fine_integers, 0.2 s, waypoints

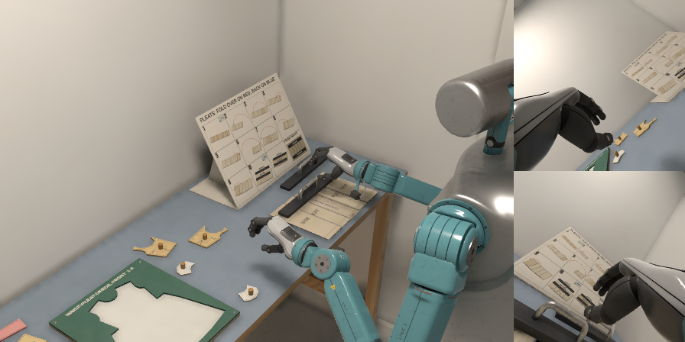R 616 -213 104, 76 -2 -64, 64 -10 76, 31, tips 15 21 124, 21 68 125, 4 67 126. L 522 202 140, 74 -8 -67, -66 8 -75, 27, tips 15 -26 124, 21 -68 125, 4 -67 125. Base. Camera -173 1173 1056, 50 -69 -52, -81 -59 0
61582,-21343,10398,18055,16085,8150,3141,1525,2120,12447,2065,6775,12524,429,6746,12558,52174,20240,14008,-16329,18359,-8185,2688,1478,-2561,12404,2133,-6751,12544,381,-6747,12510,0,0,0

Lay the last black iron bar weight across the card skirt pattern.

63543,-25956,12556,18019,16239,8360,2732,1521,2471,12399,2062,6784,12523,434,6678,12563,52195,20215,13999,-16334,18360,-8174,2724,1491,-2592,12405,2133,-6817,12476,383,-6703,12507,8,10,0
